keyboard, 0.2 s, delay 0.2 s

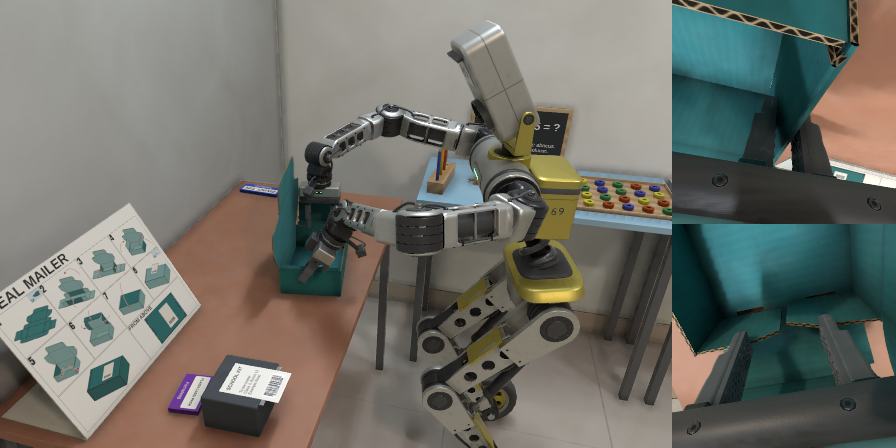R -42 723 1371, 2 100 -2, -100 2 9, 56. L -78 748 1142, -54 84 7, -10 2 -99, 13. Base. Camera 1565, 0 47 88, 100 0 0

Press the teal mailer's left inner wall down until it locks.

R> a4 r11 s1 j1 L> a3 r37 w6 i1 e1 j2 x4
